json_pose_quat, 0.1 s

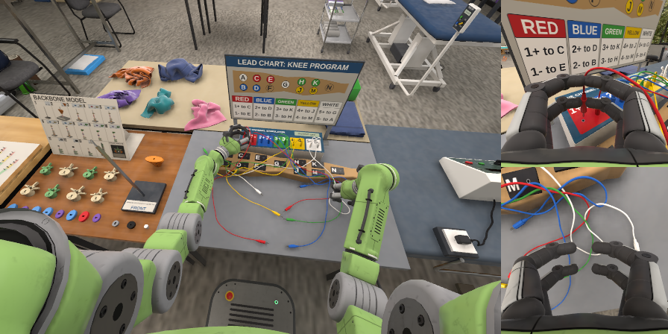R 491 -314 845, 26 -5 -97, -18 -98 0, 19, tips 18 -18 131, 18 18 131, -18 18 130, -18 -18 131. L 751 100 906, 86 -51 1, -51 -86 -2, 0, tips 18 5 130, 18 -5 130, -18 -10 129, -18 9 129. Base. Camera 105 8 1547, 57 6 -82, 11 -99 0
{"right": {"position": [0.491, -0.314, 0.845], "rotation": [0.013, 0.987, -0.088, 0.131], "gripper": 0.019, "thumb": [0.018, -0.018, 0.131], "index": [0.018, 0.018, 0.131], "middle": [-0.018, 0.018, 0.130], "ring": [-0.018, -0.018, 0.131]}, "left": {"position": [0.751, 0.100, 0.906], "rotation": [0.181, 0.677, -0.195, 0.686], "gripper": 0.000, "thumb": [0.018, 0.005, 0.130], "index": [0.018, -0.005, 0.130], "middle": [-0.018, -0.010, 0.129], "ring": [-0.018, 0.009, 0.129]}, "base": [0.000, 0.000, 0.000]}

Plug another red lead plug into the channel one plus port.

{"right": {"middle": [-0.018, 0.018, 0.131], "ring": [-0.018, -0.018, 0.130]}, "left": {"position": [0.757, 0.099, 0.898], "rotation": [0.184, 0.681, -0.184, 0.684], "thumb": [0.019, -0.012, 0.116], "index": [0.018, 0.021, 0.108], "middle": [-0.018, 0.015, 0.109], "ring": [-0.018, -0.016, 0.109]}}
